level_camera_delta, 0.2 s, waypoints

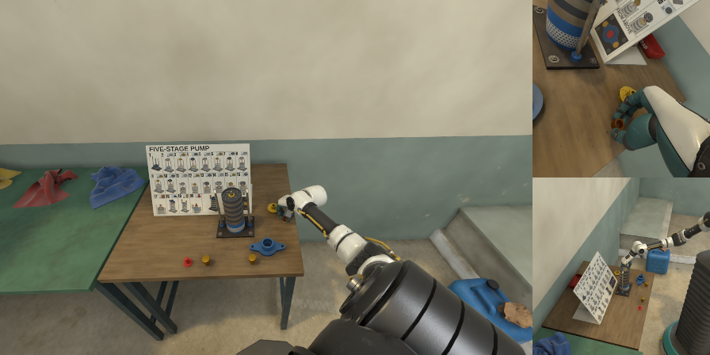R 79 740 599, 0 100 0, -66 0 75, 13, tips 15 33 124, 24 61 125, 6 61 125, -10 43 56, -22 42 51. Base. Head -42 41. Camera 756, 0 65 76, 100 0 0

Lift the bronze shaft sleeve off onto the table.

R500500500500500500487t500502500i500499500m500499500r500500500l501499500 B500500500
